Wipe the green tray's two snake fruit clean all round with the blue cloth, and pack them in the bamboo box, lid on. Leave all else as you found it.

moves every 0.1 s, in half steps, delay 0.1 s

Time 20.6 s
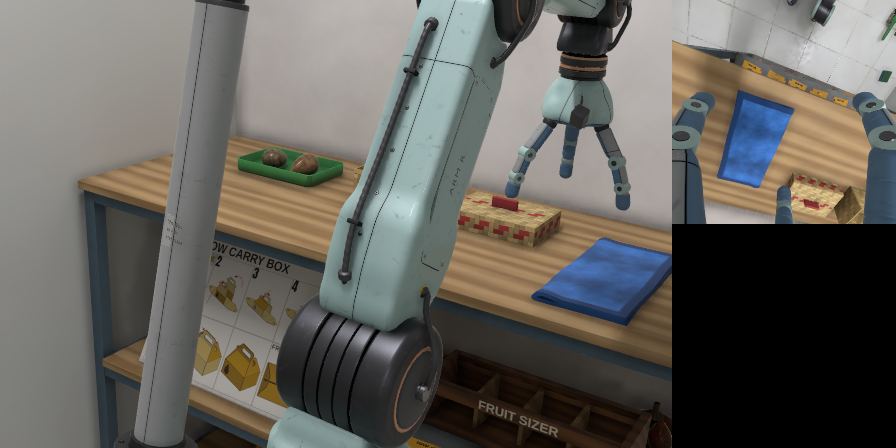C520 R580586531500600500427500569142t500418647i571541647m429541647e534515458

hold
B500501500
B502504501
B504508502
B505511503
B507515504
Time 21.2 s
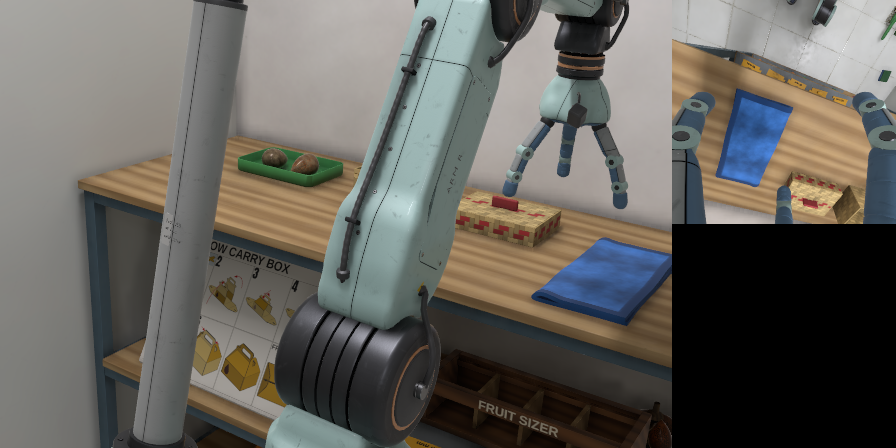C520 R579586534500600500427500568142t500418647i571541647m429541647e533515461

B509519505
B510522505
B511525506
B513528507
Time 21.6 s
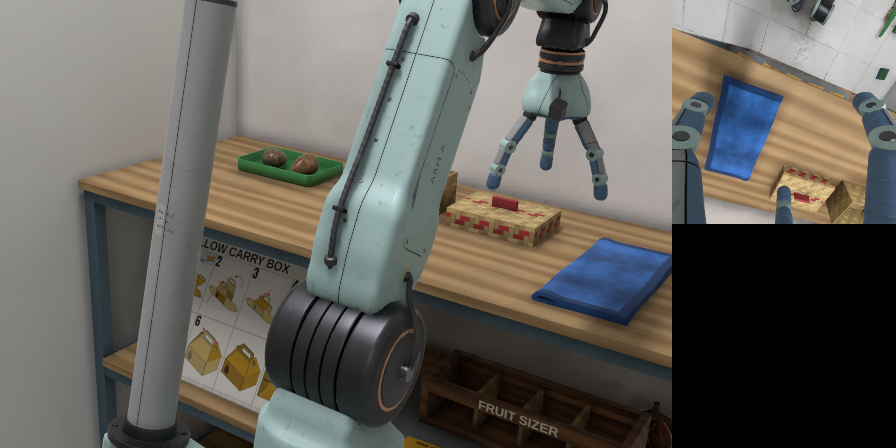C520 R574586544500600500426500567142t500418647i571541647m429541647e528515471

B514530508
B515532509
B515534509
B516536509
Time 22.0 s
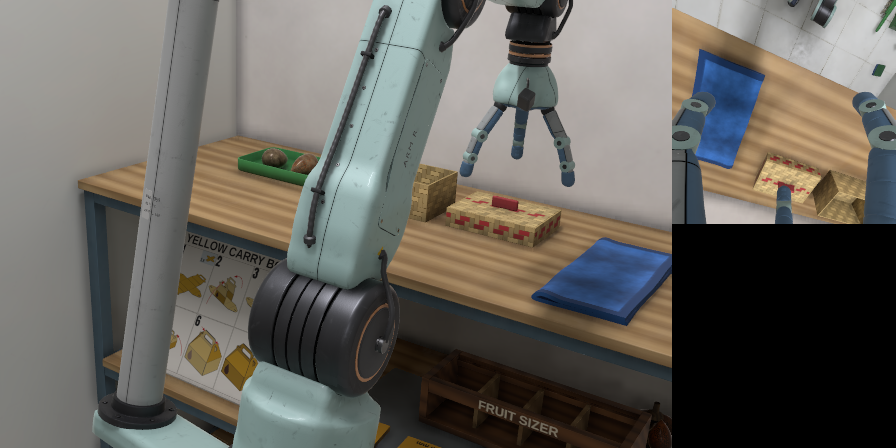C520 R565586559500600500424500565142t500418647i571541647m429541647e522515486

B517537509
B518538510
B518538510
B517538510
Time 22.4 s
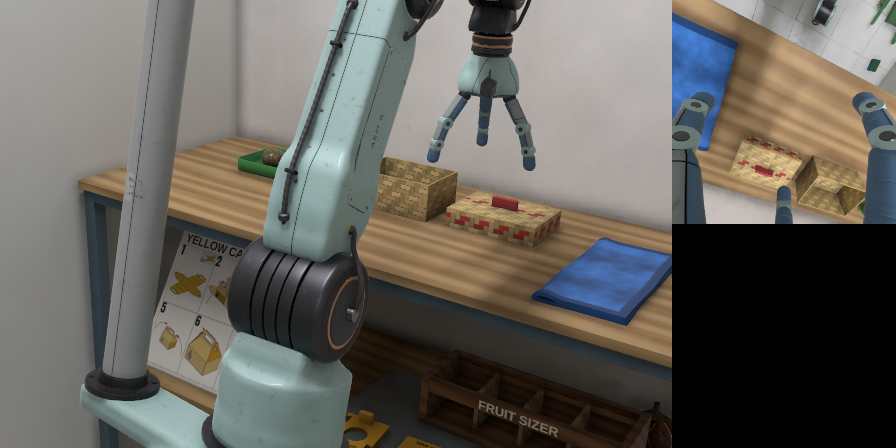C520 R555586577500600500422500563142t500418647i571541647m429541647e513515503

B517537509
B517537509
B516536509
B515535509
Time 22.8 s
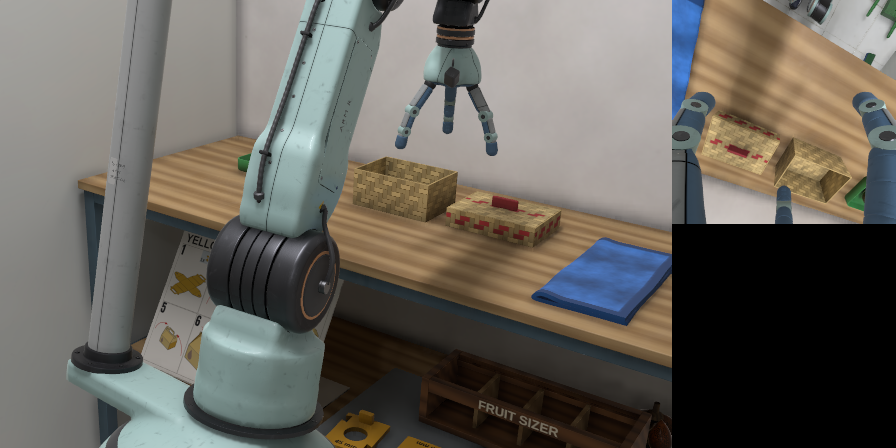C520 R543586595500600500421500561142t500418647i571541647m429541647e504515520

B515533509
B514531508
B513528507
B512525506
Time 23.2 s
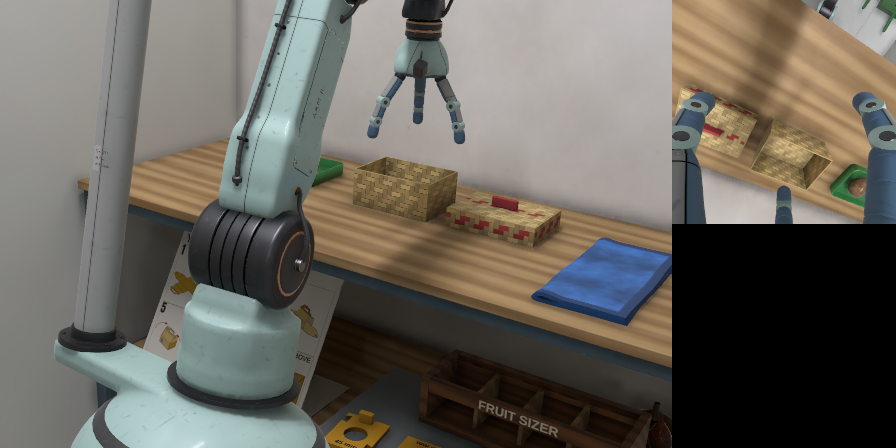C520 R533586610500600500419500559142t500418647i571541647m429541647e496515533

B510522506
B509519505
B507516504
B506512503
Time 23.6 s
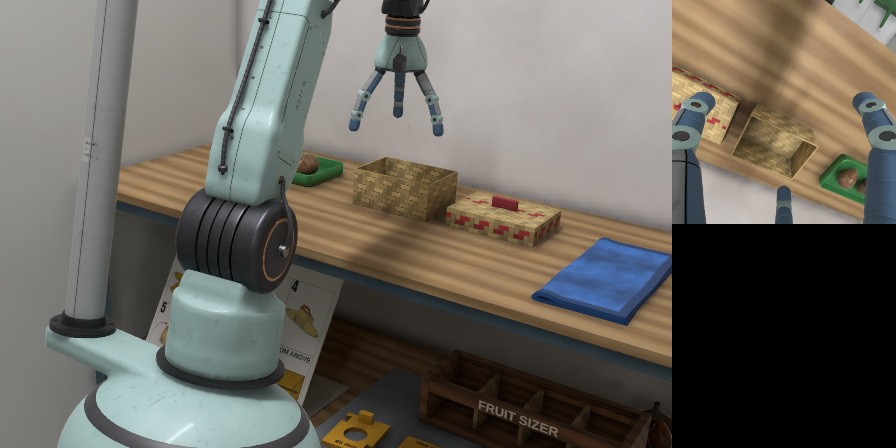C520 R526586620500600500418500557142t500418647i571541647m429541647e491515542

B504508502
B502505501
hold
hold
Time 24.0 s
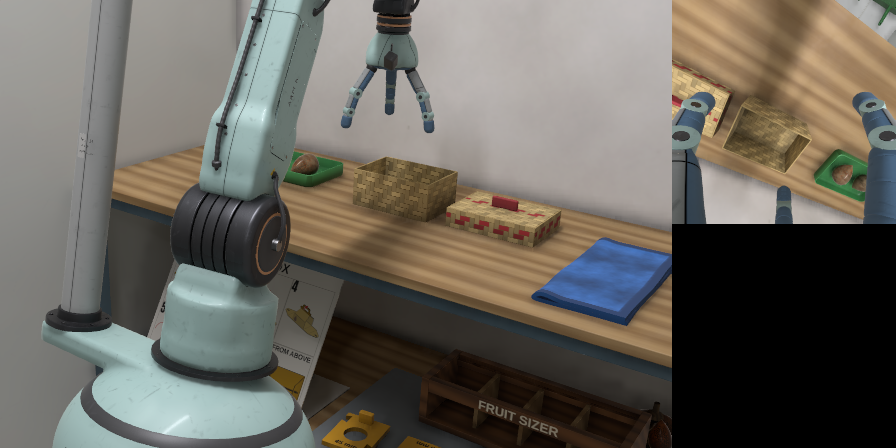C520 R524586624500600500418500557142t500418647i571541647m429541647e489515544

hold
hold
hold
R522504474t500503500i497498500m503498500
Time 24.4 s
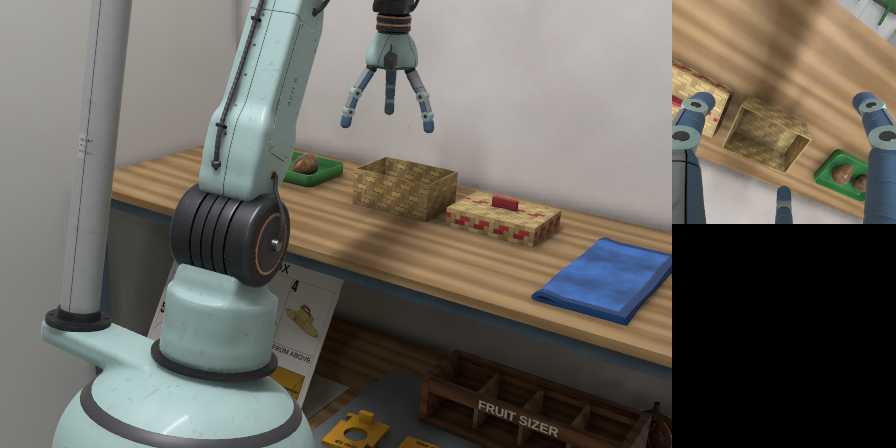C520 R524586624500600500418500557142t500418647i571541647m429541647e489515544

R546506446t500512500i490494500m510494500
R562506430i490494500m510494500
R567508424t500510499i491495499m509495499
R571510420t500507499i491495499m509495499
